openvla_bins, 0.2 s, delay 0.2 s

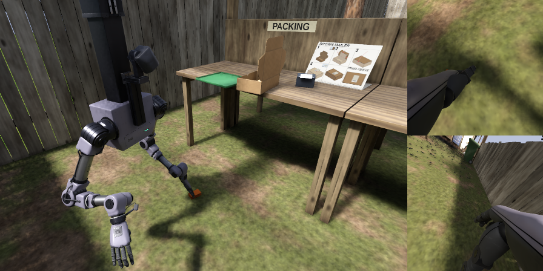R -324 506 977, 9 89 45, 29 41 -87, 96, tips 15 -12 123, 26 105 124, 5 106 125, -16 106 122, -40 102 103. L -167 456 1713, -48 87 14, -80 -37 -47, 28, tips 55 -104 75, 30 -140 101, 5 -153 102, -20 -144 98, -44 -123 85. Base. Camera 1332, -3 -88 -48

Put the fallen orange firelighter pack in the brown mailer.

128 128 128 128 128 128 255 128 128 128 128 128 128 128 128 128 128 128 128 128 128 128 131 130 136 119 165 135 74 128 128 128 128 128 128 128 128 128 128 128 128 128 128 128 128 128 128
